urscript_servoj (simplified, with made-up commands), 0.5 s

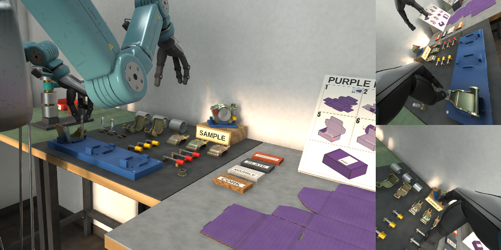R joints 33 12 -18 109 9 -97 21, 522 -180 223, 0 0 -100, 100 0 0, 96, tips 15 -11 123, 21 104 125, 4 105 125. L joints 39 38 -69 111 31 -55 26, 399 69 86, 0 -3 -100, -71 70 -2, 0, tips 15 -36 124, 16 -57 125, 6 -45 63. Torso joints 400. Base. Camera -207 -750 335, 80 55 -25, 58 -82 6
right: servoj([0.5763, 0.2035, -0.3218, 1.8940, 0.1496, -1.6991, 0.3691])
right: rq_move(0)
right: set_thumb([0.015, -0.011, 0.123])
right: set_index([0.021, 0.104, 0.125])
right: set_middle([0.004, 0.105, 0.125])
left: servoj([0.6889, 0.6556, -1.2037, 1.9451, 0.5471, -0.9518, 0.4577])
left: rq_move(255)
left: set_thumb([0.015, -0.036, 0.124])
left: set_index([0.016, -0.057, 0.125])
left: set_middle([0.006, -0.045, 0.063])
set_torso([0.400])
set_base([0.000, 0.000, 0.0000])

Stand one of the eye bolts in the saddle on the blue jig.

right: rq_move(105)
right: set_thumb([0.015, 0.012, 0.124])
right: set_index([0.021, 0.081, 0.126])
right: set_middle([0.004, 0.081, 0.125])
left: rq_move(241)
left: set_thumb([0.015, -0.033, 0.124])
left: set_index([0.016, -0.061, 0.125])
left: set_middle([0.006, -0.044, 0.064])
